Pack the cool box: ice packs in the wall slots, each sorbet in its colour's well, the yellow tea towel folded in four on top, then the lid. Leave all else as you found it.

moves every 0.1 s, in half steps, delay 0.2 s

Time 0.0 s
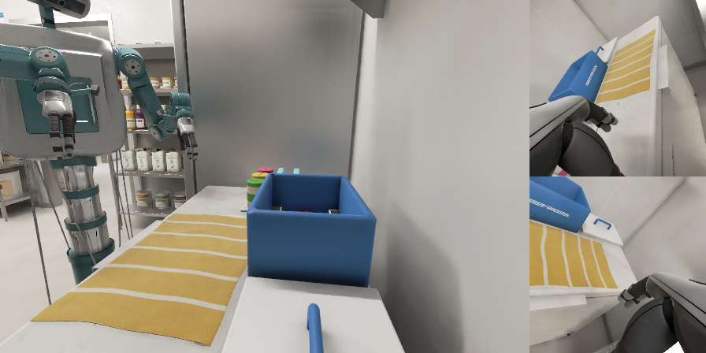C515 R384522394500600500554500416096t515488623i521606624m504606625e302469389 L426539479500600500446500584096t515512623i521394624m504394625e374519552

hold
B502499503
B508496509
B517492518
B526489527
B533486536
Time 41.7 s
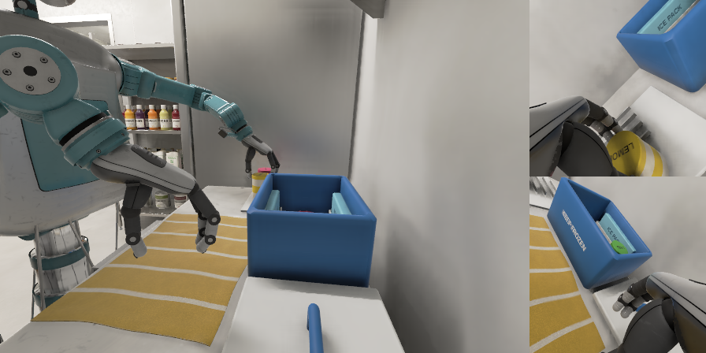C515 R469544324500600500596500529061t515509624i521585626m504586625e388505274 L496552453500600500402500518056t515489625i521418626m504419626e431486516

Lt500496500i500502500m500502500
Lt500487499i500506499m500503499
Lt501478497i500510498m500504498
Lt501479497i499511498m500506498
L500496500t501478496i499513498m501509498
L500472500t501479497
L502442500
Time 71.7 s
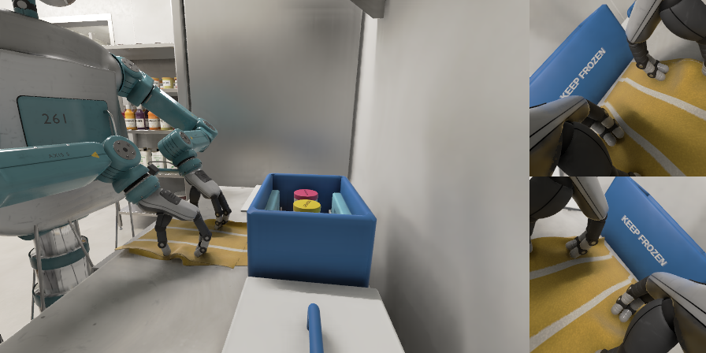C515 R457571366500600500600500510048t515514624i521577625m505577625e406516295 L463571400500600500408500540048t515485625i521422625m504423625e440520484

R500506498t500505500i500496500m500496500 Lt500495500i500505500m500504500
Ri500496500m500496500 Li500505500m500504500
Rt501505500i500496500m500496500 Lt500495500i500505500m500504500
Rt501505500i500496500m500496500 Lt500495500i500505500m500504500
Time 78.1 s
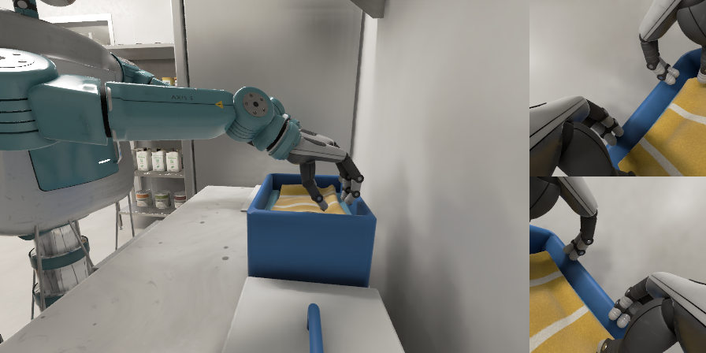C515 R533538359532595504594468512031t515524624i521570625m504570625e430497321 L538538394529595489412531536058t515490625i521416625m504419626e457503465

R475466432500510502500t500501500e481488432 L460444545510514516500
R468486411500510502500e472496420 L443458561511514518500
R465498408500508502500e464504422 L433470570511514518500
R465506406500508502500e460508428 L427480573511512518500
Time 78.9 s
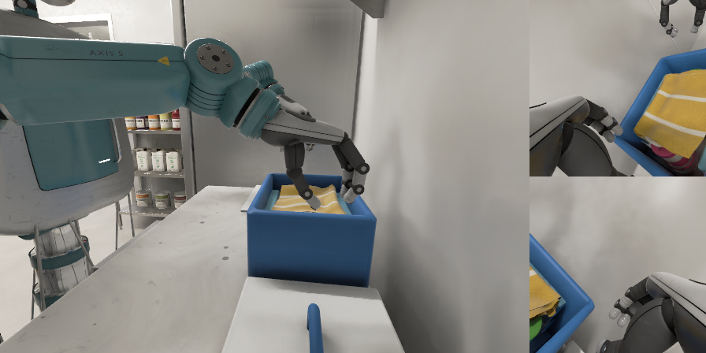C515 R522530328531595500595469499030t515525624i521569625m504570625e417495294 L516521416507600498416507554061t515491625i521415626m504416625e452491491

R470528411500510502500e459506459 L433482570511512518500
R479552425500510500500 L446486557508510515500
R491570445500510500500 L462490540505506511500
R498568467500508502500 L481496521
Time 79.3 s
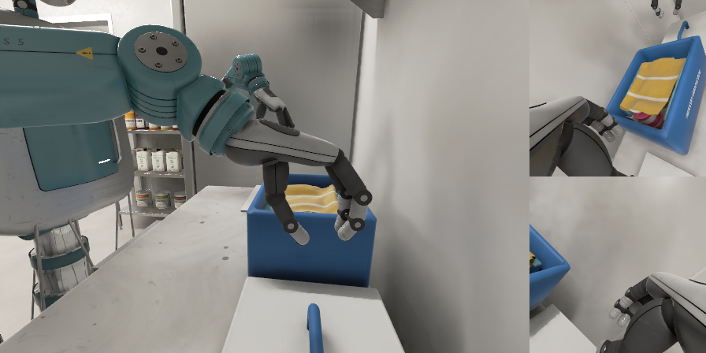C515 R515535308530595498595470492030t515525624i521569625m504570625e409497285 L501517431496600505421494561061t515491625i521415626m504416625e445486503

R500550484
R501526494498502500500
hold
R500500502
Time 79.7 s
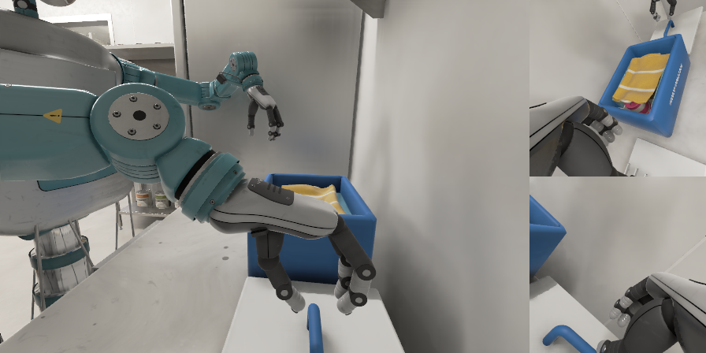C515 R514548302529596497595471488030t515525624i521569625m504570625e407502286 L497516435492600506423490563061t515491625i521415626m504416625e443486505

hold
hold
R500500500
R500512500
R498532500502502500500
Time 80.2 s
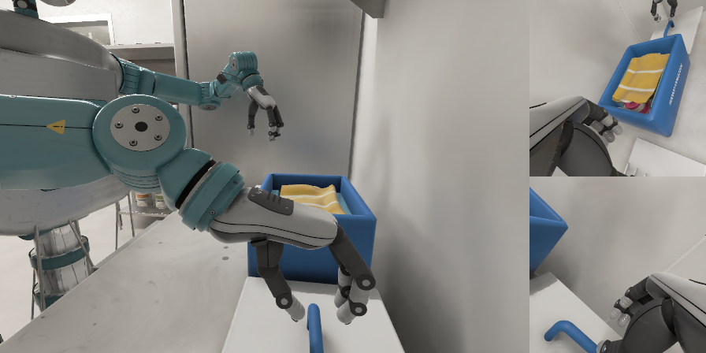C515 R514548302529596496595471488030t515525624i521569625m504570625e408502286 L497516435492599506423490562061t515491625i521415626m504416625e443485505

R499546502
R499548502
R499536502
hold
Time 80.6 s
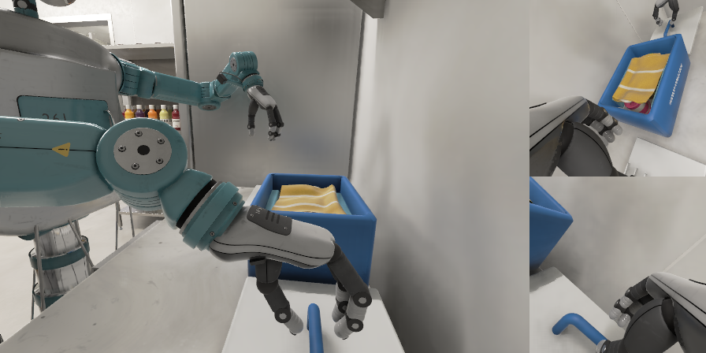C515 R514555302529596497595471487030t515525624i521569625m504570625e407506289 L497516435492599506423490562061t515491625i521415626m504416625e443486505

hold
R498500499
hold
hold
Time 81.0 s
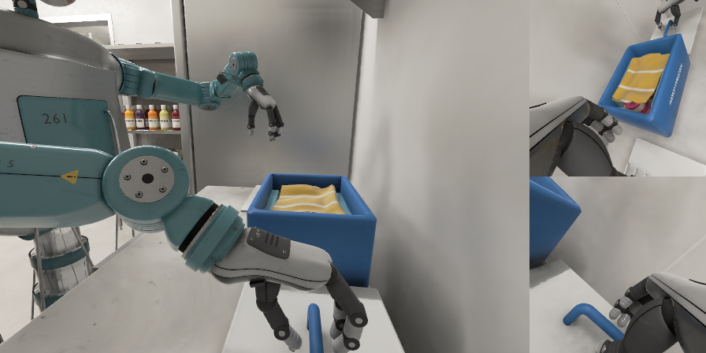C515 R514558302529596496595471487030t515525624i521569625m504570625e407507289 L497516435492599506423490562061t515491625i521415626m504416625e443485505

Rt500504500i500495500m500495500
hold
Rt500504500i500494500m500495500
Rt500504500i500494500m500495500
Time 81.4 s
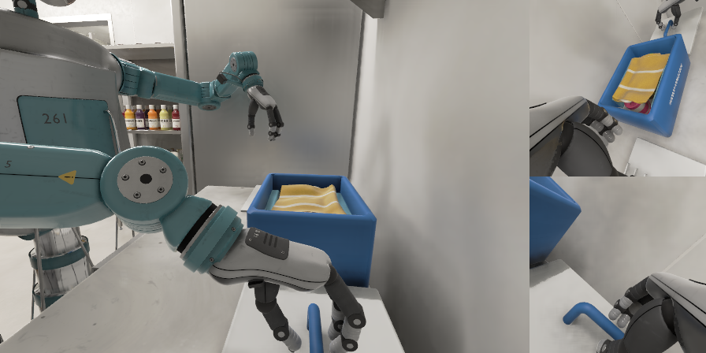C515 R514558302529596496595471487024t515527624i521566626m504566626e407507289 L497516435492599506423490562061t515491625i521415626m504416625e443486505

Ri500494500m500495500
Rt500503500i500494500m500494500
Rt500504500i500499499m500494499
Rm500494499
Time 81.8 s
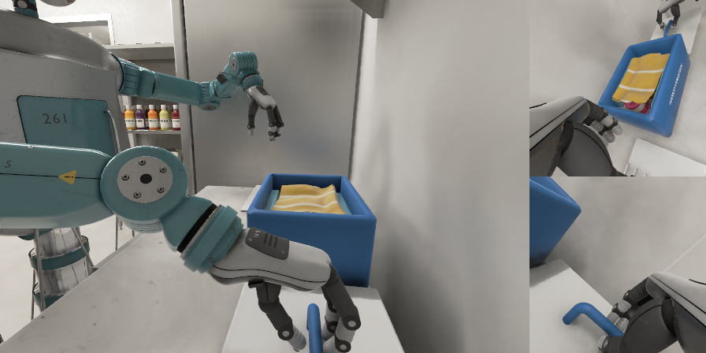C515 R514558302529596496595471487014t516531624i521560626m504560626e407507289 L497516435492599506423490562061t515491625i521415626m504416625e443486505

Rt499500500i500498500m500499500
Rt500506498i500493499m500498499
Rt501512496i499490497m500496497
Rt501515495i499489496m500494497
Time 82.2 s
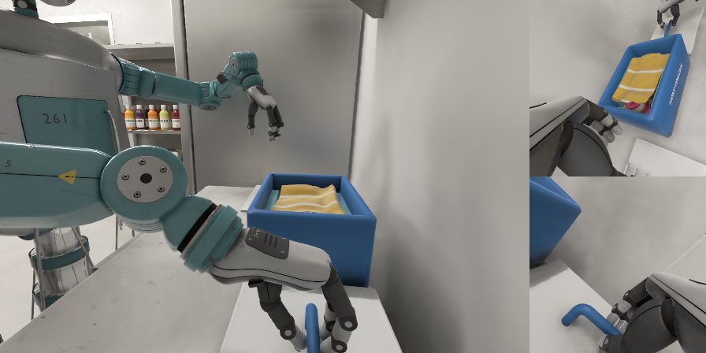C515 R514558302529596496595471487011t515532624i521558626m504558626e407507289 L497516435492599506423490562061t515491625i521415626m504416625e443486505

R500490500
R500468500t501515495
R502438500m501495498e500470482
R502414500e501458477
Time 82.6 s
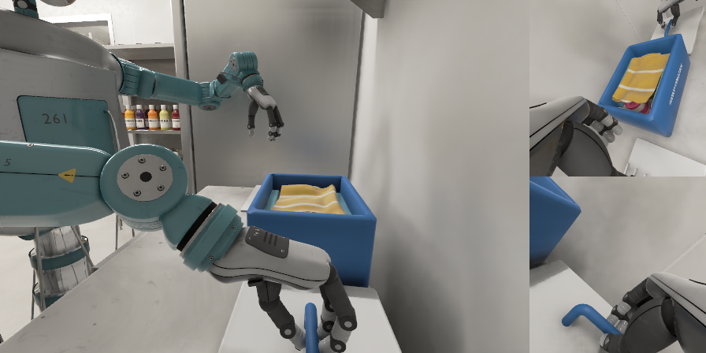C515 R514556302529596496595471487009t515533624i521557625m504557625e407506288 L497516435492599506423490562061t515491625i521415626m504416625e443486505

R500400500e501454477
R500392500e502454481
R500396510e507456488
R503408528e516462500
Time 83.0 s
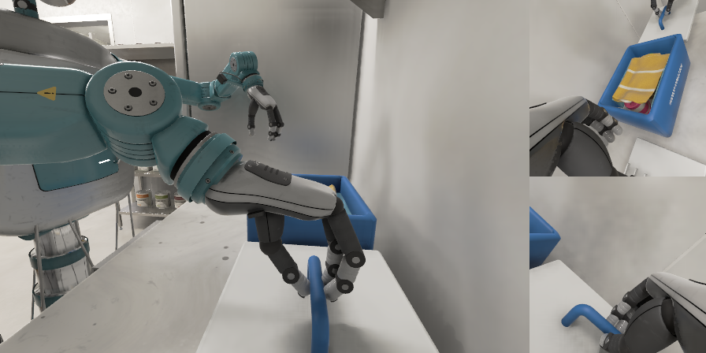C515 R514536302529596496595470487009t515533624i521557625m504557625e407497284 L497516435492599506423490562061t515491625i521415626m504416625e443486505

R507432554e524474515
R512460583e534488531
R513480602e542498543
R514486608e543500551
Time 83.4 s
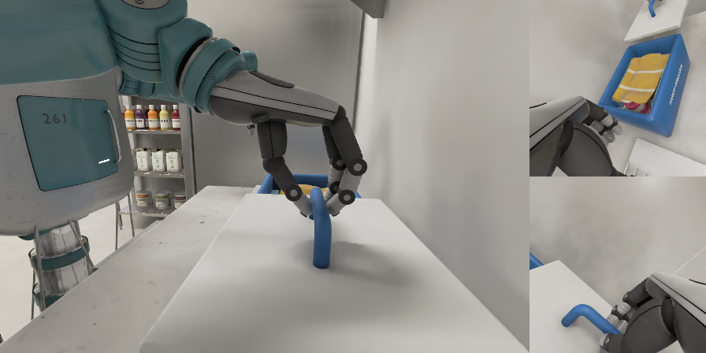C515 R515521313529596497595471487009t515533624i521557625m504557625e412491286 L497516435492599507423490562061t515491625i521415626m504416625e443485505

R514486606e545498557 L500500500500502500500
R512488606e544496561
R512490606e541496566 L500500500500500500500
R512494608e540496572
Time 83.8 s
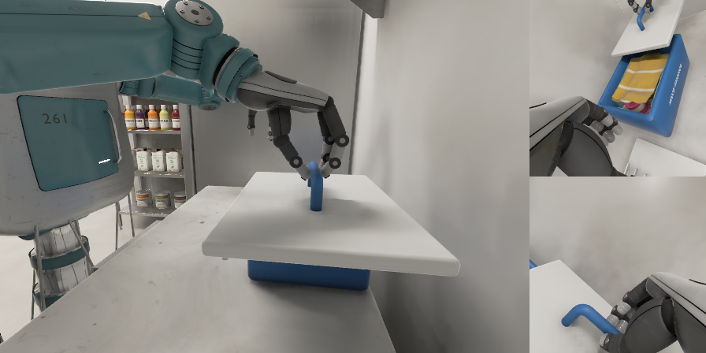C515 R518519336529596496595471487009t515533624i521557625m504557625e422491298 L497516435492599507423490563061t515491625i521415626m504416625e443485505

R514498608500502500500e538494579
R514502606e533494583
R513504602e526496582
R510506592e519496578
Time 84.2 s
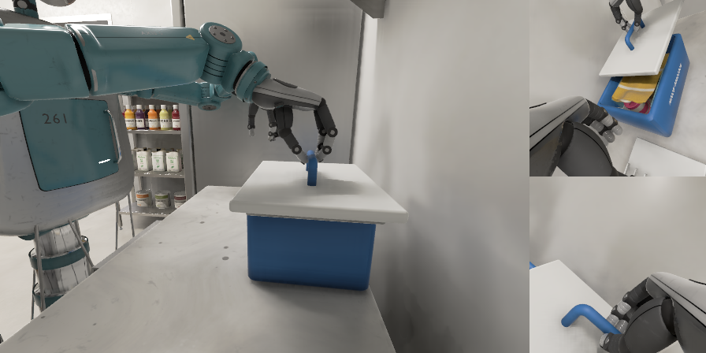C515 R521518359529596496595471486009t515533624i521557625m504557625e430490315 L497516435492599507423490563061t515491625i521415626m504416625e443485505

R508506576e512496567
R506504556e508492548
R502502533e504490526
R501500512e502492508
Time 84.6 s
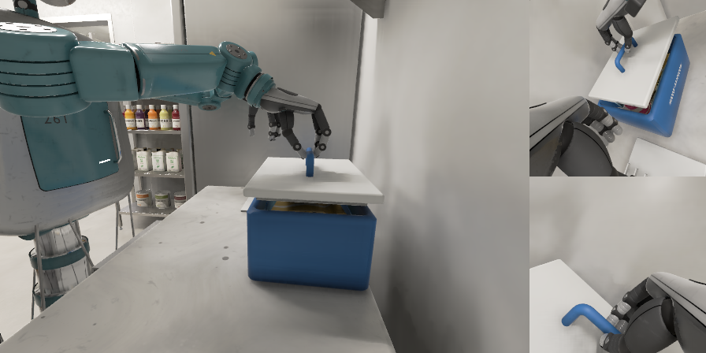C515 R523520376529596496595471486009t515533624i521557625m504557625e433489330 L497516435492599507423490563061t515491625i521415626m504416625e443486505

hold
hold
hold
R500510500501498498500t502515495e498498492
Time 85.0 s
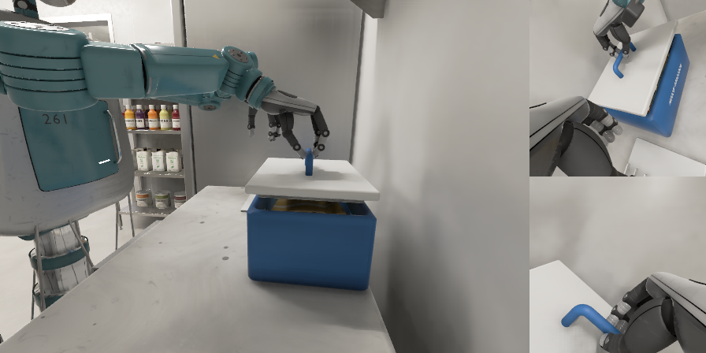C515 R523520378529596496595471486009t515533624i521557625m504557625e434488331 L497516435492599507423490563061t515491625i521415626m504416625e443486505

R500522498503498497500e499498488
R499522496e500502492
R500518498e500506498
R500516502e498506500
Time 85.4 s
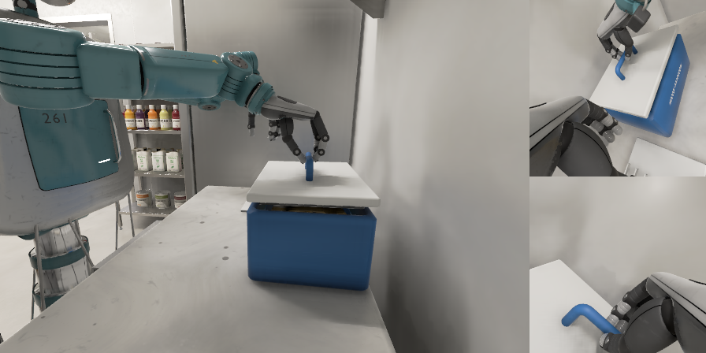C515 R524524377530595498594470487009t515533624i521557625m504557625e434488330 L497516435492599507423490563061t515491625i521415626m504416625e443486505

R499516502
Re500498500
hold
hold
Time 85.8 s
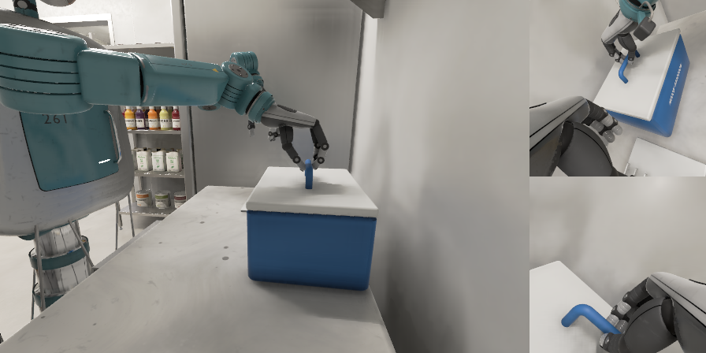C515 R523527378530595498594470487009t515533624i521557625m504557625e433489330 L497516435492599507423490563061t515491625i521415626m504416625e443485505

hold
Rt501507498i500495498m500498499
R500498500t500499500i500499500m500499500
R500496500i500501500m500501500
R500492500t500499500i500502500m500502500
R500486500t500499500i500502500m500503500
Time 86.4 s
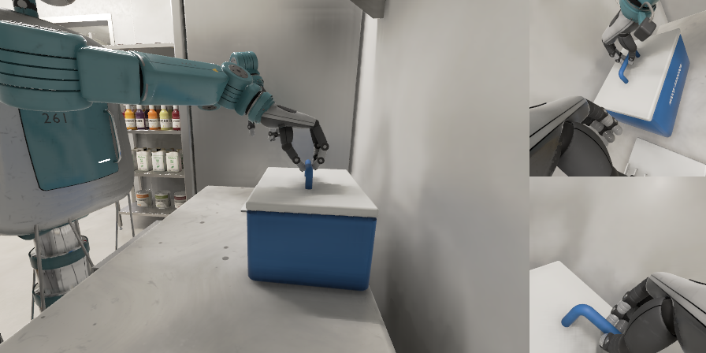C515 R524527378530595498594470487011t515531624i521558626m504558625e433488330 L497516435492599507423490563061t515491625i521415626m504416625e443485505

R500478498t500498500i500503500m500503500
R500462498499496504500t500492500i500510500m500510500
R495446495499494506500t500487500i500515500m500514500
R472442478500492510500t500488500i500514500m500514500
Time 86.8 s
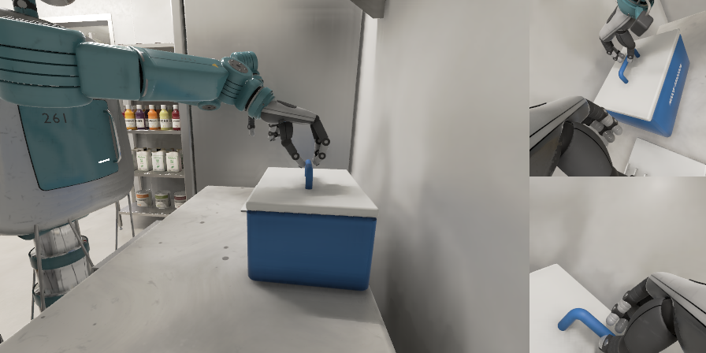C515 R523523377530595498595470487016t515530624i521560625m504561625e434486329 L497516435492599507423490563061t515491625i521415626m504416625e443485505

R449448459499490515500t500493500m500508500e491470430
R431464445499488515500e483478414
R420480441499488515500e471490406 L500498500
R415486438499490515500
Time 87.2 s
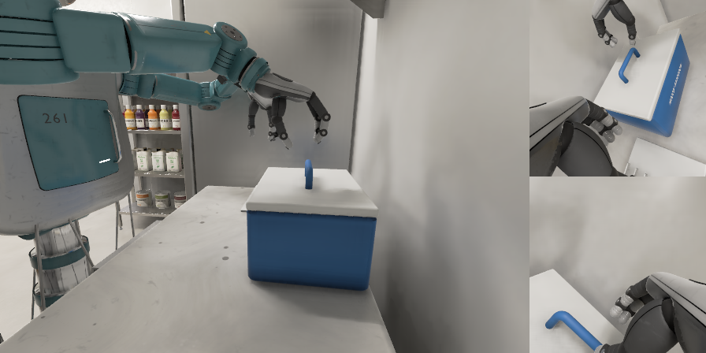C515 R516512372522597499597478493043t515517624i521575625m504576625e432480316 L497516435492599507423490563061t515491625i521415626m504416625e443486505

R415488438499490515500
R417490438499490515500
R422490441499490515500
R437492454499492513500
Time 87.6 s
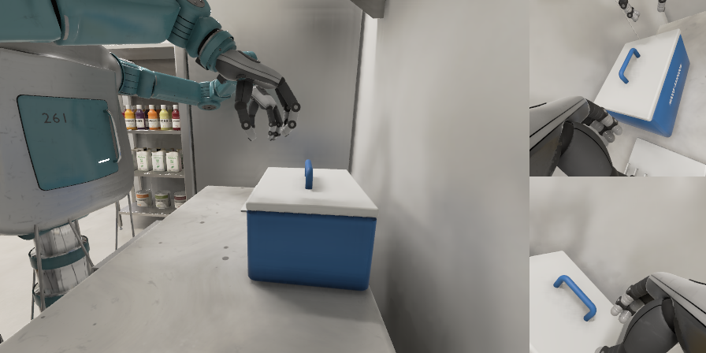C515 R497508359514599501599486501044t515517624i521576625m504576625e423480297 L497516435492599507423490563061t515491625i521415626m504416625e443485505

R455496468498494511500
R475500483
R492500494
R500500498500500502500
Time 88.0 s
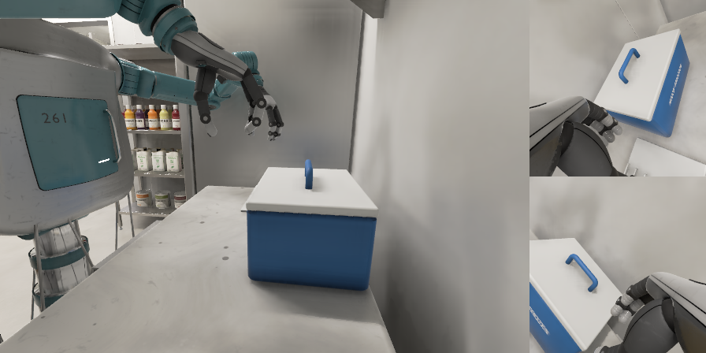C515 R485507350506600500600494507044t515517624i521576625m504576625e417479289 L497516435492599507423490563061t515491625i521415626m504416625e443485505

hold
hold
hold
hold
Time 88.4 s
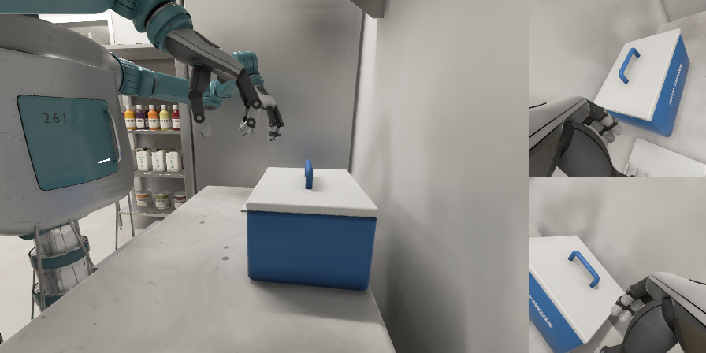C515 R484507349505600501600495507044t515517624i521576625m504576625e417479289 L497516435492599507423490563061t515491625i521415626m504416625e443485505

hold
hold
hold
hold
